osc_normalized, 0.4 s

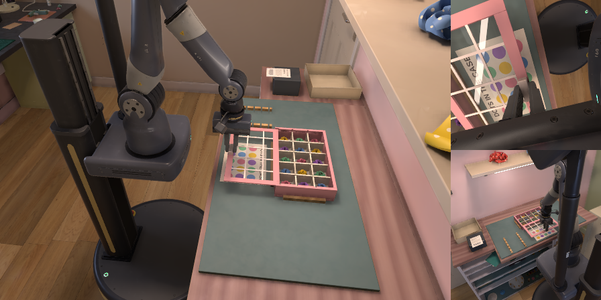R 331 -24 67, -1 0 -100, -100 0 1, 13. Base. Camera 391 -794 734, -8 75 -66, 99 10 0

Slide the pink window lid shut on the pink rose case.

[0.043, -0.001, -0.003, 0.000, 0.000, 0.000, 0.84, 0.000, 0.000, 0.000]
